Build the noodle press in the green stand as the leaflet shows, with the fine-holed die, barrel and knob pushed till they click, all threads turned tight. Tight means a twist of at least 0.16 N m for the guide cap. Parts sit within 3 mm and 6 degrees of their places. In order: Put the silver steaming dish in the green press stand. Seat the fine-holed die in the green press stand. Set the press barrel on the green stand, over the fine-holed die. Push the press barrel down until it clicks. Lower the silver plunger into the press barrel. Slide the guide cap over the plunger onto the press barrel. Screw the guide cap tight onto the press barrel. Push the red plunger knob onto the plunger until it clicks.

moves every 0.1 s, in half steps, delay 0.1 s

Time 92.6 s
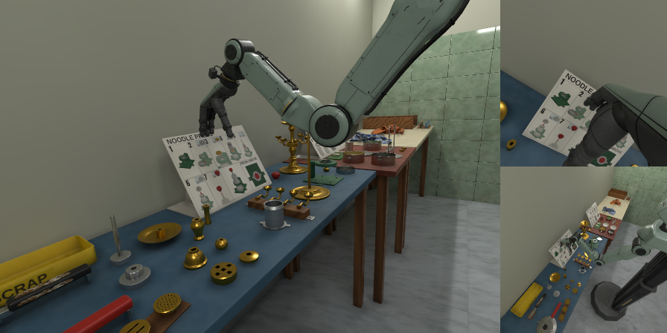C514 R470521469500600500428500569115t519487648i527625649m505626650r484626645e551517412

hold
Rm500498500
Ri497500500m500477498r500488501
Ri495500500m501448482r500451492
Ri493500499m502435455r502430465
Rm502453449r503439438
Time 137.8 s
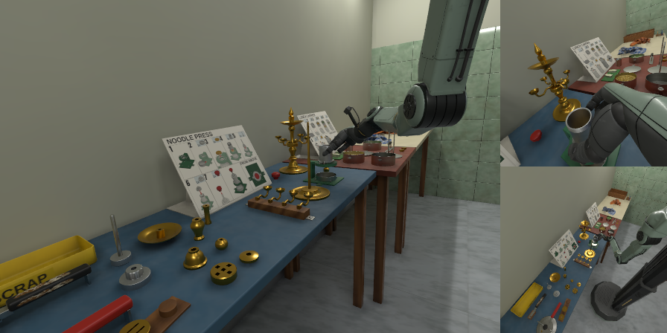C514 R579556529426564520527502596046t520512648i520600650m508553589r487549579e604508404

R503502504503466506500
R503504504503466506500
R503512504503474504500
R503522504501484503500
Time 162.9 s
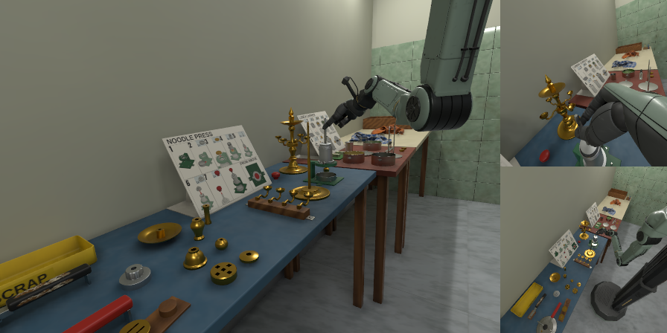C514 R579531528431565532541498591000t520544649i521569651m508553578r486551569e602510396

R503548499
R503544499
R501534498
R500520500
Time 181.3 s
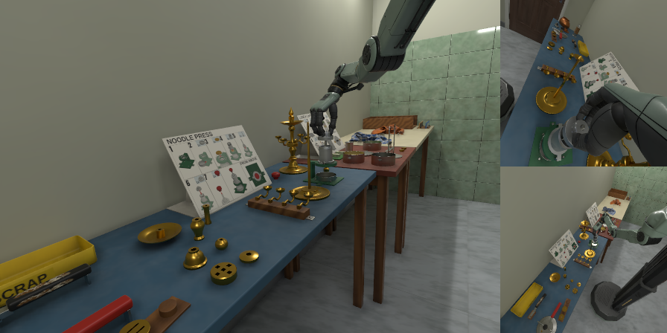C514 R577537529501600501407501463026t520529649i531574650m508574650r486551567e602471459

R500526500
R499518502
R499510502
R500504500
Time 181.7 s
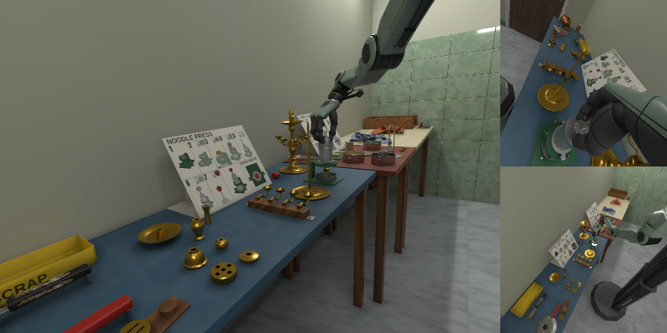C514 R577543529501600501407501463026t520529649i531573650m507574649r486551567e602470460

hold
hold
R500500500502522501500t501525493i498489496m500487494
R500500500503544499500t501523495m500488495
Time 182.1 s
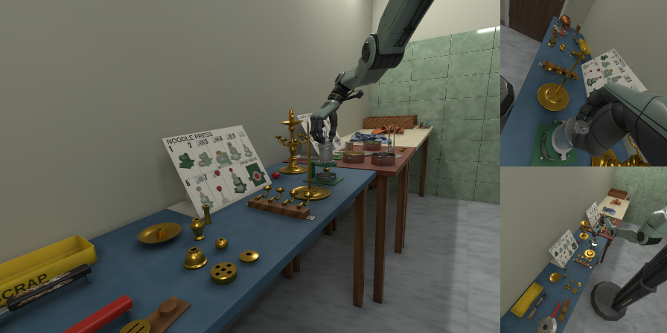C514 R577543529500600501406501465026t520529649i531573650m507574649r486551567e603473458

R502500501501552498500t500521495i498491497m500489495
R502500501500556500500t501520495
R501500503502564501500
R503500504502572501500t502519496m500489496
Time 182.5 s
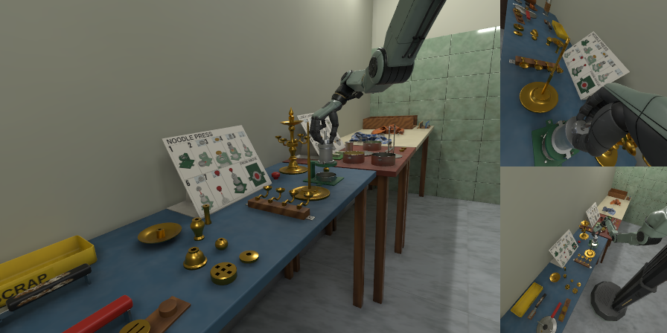C514 R577543529501600501400501505026t519528649i530573650m508574649r486551567e604487444

R504500502500574500500t502518496i499492497
R502500501500574500500m500490496
R502500501501576498500
R503500499501574498500i499492498
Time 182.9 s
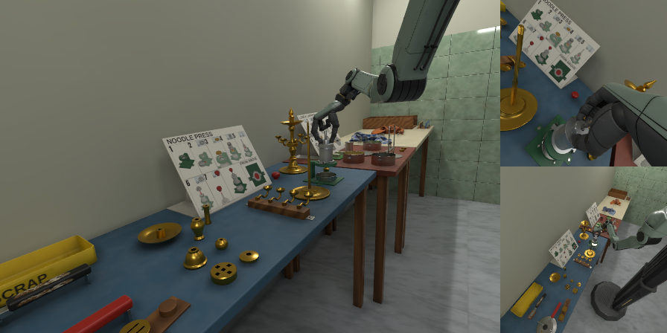C514 R577543530501600500419501558027t519528649i531573650m508575650r486551567e602498429

R503500499502568501500t502517497
R503500499502566501500
R503500499501566498500
R501502498501564498500
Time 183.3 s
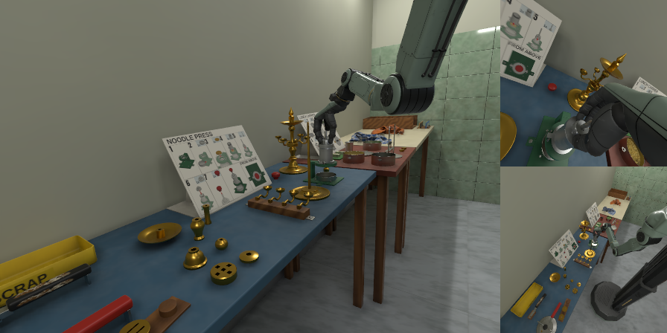C514 R578543530500600500460500591027t519528649i531573650m508575650r486551567e598503419

R501502498500562500500
R501502498498562499500
R501502498499564497500
R501502498499564497500
